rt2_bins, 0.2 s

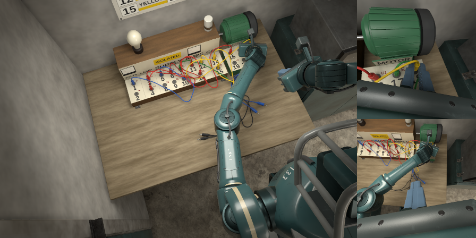R 400 -41 1260, 53 8 -84, 26 -96 8, 0. L 709 -114 947, 70 -30 -65, -38 -92 1, 11. Base. Camera 80 329 2051, 34 -3 -94, -30 -95 -8

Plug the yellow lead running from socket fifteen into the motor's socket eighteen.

0 128 128 128 128 128 128 255 128 127 127 128 128 128 255 128 128 128
